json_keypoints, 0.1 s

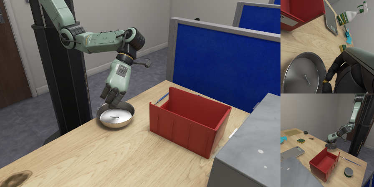R 520 374 76, -2 -47 -88, 100 -2 -1, 0, tips 22 43 129, 25 69 131, 8 53 80, -14 50 72. Camera 1181 475 517, -86 2 -51, 2 100 0
{"arm": {"points": [522.4, 431.0, 181.5, 510.1, 374.5, 75.9, 530.0, 374.1, 75.6], "thumb": [22.2, 43.0, 128.8], "index": [25.0, 68.5, 130.8], "middle": [8.1, 52.6, 80.5], "ring": [-13.7, 49.8, 71.5]}}

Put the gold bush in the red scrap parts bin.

{"arm": {"points": [524.8, 446.9, 208.5, 515.6, 395.1, 100.2, 535.6, 396.8, 99.5], "thumb": [23.0, 45.4, 127.9], "index": [25.4, 65.7, 129.4], "middle": [8.0, 52.5, 81.1], "ring": [-13.7, 49.6, 71.4]}}
